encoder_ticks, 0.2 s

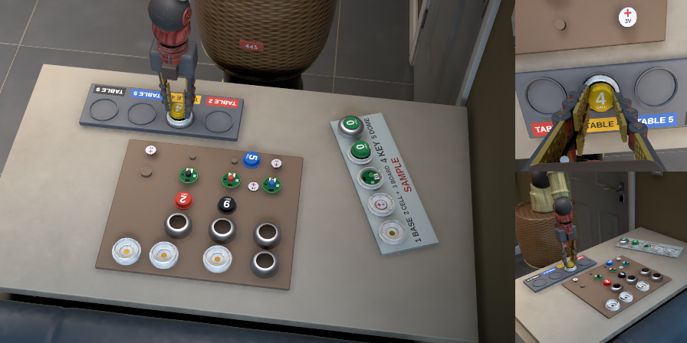R joints 15 12 40 104 0 23 -17, 469 -116 64, 0 0 -100, 2 -100 0, 31. Torso joints 252. Base. Camera 1612 243 1426, -59 -9 -80, -18 98 2
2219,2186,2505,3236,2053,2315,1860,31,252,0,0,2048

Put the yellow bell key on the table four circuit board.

2219,2189,2506,3234,2054,2312,1859,25,252,0,0,2048
